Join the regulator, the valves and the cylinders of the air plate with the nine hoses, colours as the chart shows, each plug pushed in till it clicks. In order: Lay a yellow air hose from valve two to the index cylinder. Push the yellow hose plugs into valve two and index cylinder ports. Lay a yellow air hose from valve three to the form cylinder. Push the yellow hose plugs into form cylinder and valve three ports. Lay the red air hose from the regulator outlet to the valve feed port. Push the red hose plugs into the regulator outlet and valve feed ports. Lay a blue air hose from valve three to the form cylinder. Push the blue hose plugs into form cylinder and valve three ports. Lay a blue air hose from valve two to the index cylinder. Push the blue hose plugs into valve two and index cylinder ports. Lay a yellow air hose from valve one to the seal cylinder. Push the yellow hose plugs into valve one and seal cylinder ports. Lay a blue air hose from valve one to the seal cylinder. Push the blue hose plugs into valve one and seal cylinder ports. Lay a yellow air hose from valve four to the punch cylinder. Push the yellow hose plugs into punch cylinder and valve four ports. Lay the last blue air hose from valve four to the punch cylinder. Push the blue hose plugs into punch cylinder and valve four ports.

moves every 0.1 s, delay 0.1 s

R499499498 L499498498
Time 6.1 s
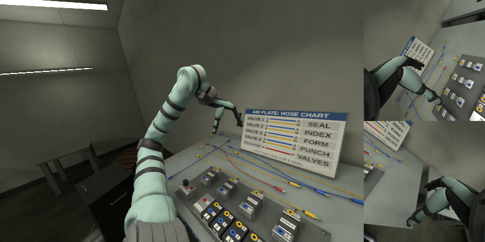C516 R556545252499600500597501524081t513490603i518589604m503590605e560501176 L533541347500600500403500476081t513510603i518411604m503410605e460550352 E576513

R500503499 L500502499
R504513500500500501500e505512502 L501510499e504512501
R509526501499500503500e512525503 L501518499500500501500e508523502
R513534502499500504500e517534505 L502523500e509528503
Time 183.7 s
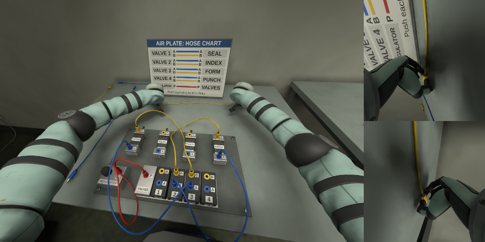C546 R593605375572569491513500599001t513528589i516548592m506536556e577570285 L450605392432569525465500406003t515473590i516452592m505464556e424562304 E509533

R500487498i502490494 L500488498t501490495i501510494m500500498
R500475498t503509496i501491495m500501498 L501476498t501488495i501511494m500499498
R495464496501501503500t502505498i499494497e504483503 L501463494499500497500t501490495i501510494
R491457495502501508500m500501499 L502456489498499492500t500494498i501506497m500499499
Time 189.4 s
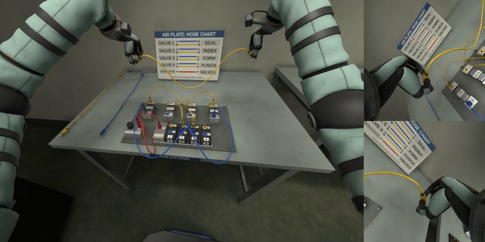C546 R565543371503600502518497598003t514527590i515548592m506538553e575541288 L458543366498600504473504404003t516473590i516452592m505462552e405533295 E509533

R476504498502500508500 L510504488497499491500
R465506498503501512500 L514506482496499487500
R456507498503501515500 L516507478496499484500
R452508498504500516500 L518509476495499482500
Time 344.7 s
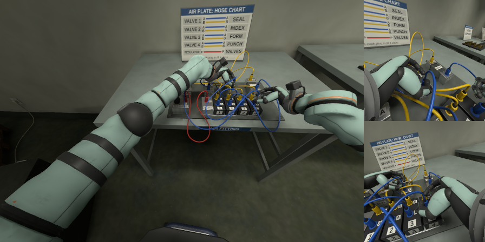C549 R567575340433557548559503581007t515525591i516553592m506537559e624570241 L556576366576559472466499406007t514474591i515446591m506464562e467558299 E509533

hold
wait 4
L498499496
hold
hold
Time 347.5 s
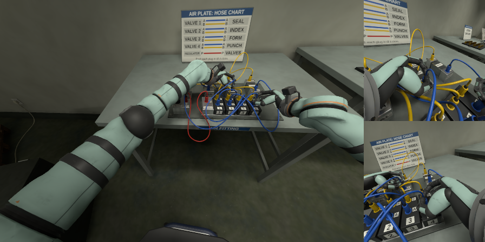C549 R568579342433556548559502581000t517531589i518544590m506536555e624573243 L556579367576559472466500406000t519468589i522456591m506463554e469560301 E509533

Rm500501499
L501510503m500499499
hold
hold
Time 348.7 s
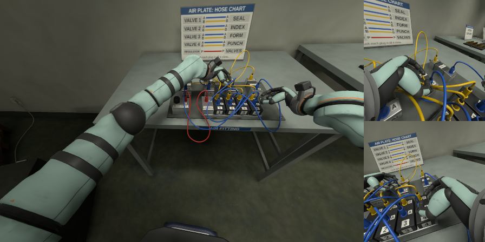C549 R572573337433557548559503580008t515525591i515554592m506537561e626568237 L550574366576559472466499406008t515475590i515446591m505464561e462559300 E509533

R512459482498497494500t500497500i500503500 L470460495501500504500t500503500i500498500
R509461482496495490500t500498500 L464464491502499508500t500502500i500498500
R504469484494494486500 L458472486503498512500t500501500
R500478486494493484500 L456477480504498515500
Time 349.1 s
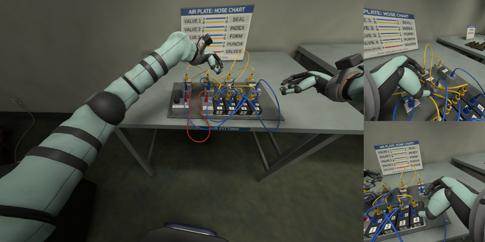C549 R577557330437565542555500583012t514522590i515557592m506537562e630553232 L537559365571566475468498405012t514478591i515444591m505464562e449552304 E509533

R499481486494492484500 L455481478504498516500
R499482486494492484500 L455481478503497517500
R499482486494493485500 L455481478503497517500
R498482485494493484500 L456481478504498517500
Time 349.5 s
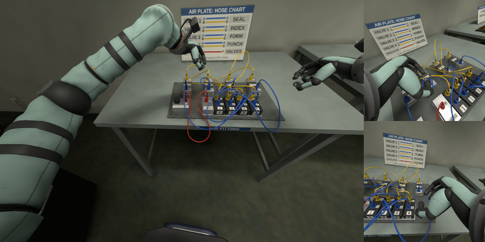C549 R578550324451582529545495589012t514522590i515557592m506537562e630542233 L517551356554583483473497404012t514478591i515443592m505464562e431543303 E509533

R498482485494492484500 L456481478504498517500
R498482486494492484500 L455481478503497517500
R498482486493493484500 L455481478503497517500
R498482486493493484500 L456481478504498517500
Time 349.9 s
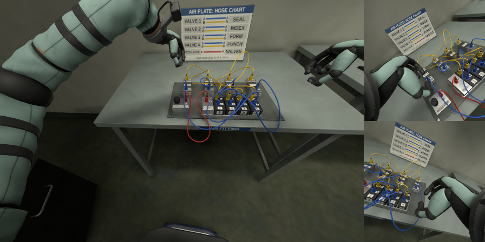C549 R578543317470594516533494594012t514522590i515557592m506537562e628536236 L497544347532594490478498402012t514478591i515443592m505464562e417532299 E509533

R498482486494493484500 L456481478504498517500
R498483486494493485500 L457482479503497517500
R498484486494493485500 L459482479503497516500
R498485487495493486500 L462483481503498515500
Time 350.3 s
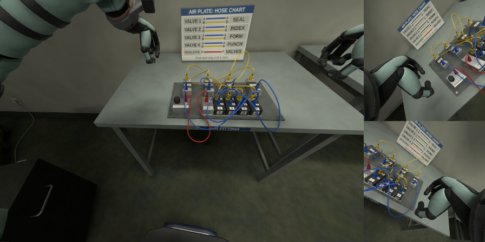C549 R578536311492600505522497598012t514522590i515557592m506537562e625529241 L478537339509600498483499401012t514478591i515443592m505464562e407522291 E509533

R498487490496495489500 L470487485502498512500
R499491493497497492500 L479490489501499508500
R500495496 L489494494500499505500
hold
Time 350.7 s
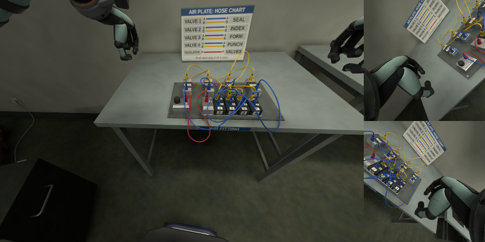C549 R578531307507600499515500599012t514522590i515557592m506537562e623524243 L466532333494600501485500401012t514478591i515443592m505464562e401516285 E509533

R500499499500500500500
L500499499
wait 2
L500499500
R500500498
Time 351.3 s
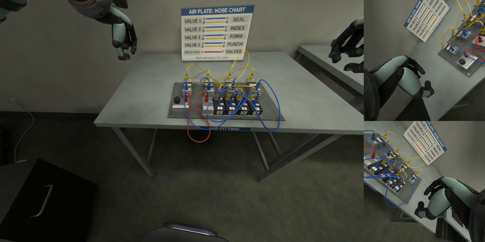C549 R578531307507600499515500599012t514522590i515557592m506537562e623523243 L465532333493600501486500401012t514478591i515443592m505464562e400516284 E509533

L501499500
R499499499
hold
hold
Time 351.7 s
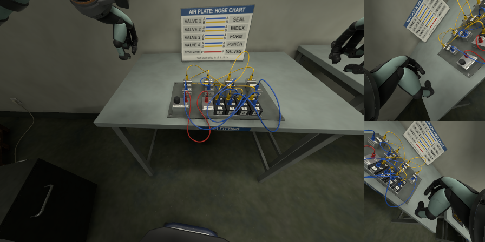C549 R578531307507600499515500599012t514522590i515557592m506537562e623523243 L466532334493600501486500401012t514478591i515443592m505464562e401516284 E509533

hold
hold
hold
hold
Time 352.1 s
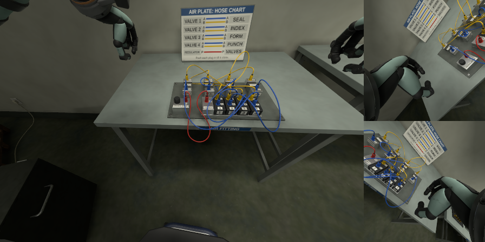C549 R578531307507600499515500599012t514522590i515557592m506537562e623523243 L466532334493600501486500401012t514478591i515443592m505464562e401516284 E509533

hold
hold
hold
hold
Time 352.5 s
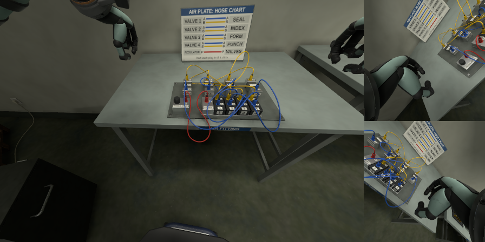C549 R578531307507600499515500599012t514522590i515557592m506537562e623523243 L466532334493600501486500401012t514478591i515443592m505464562e401516284 E509533

done
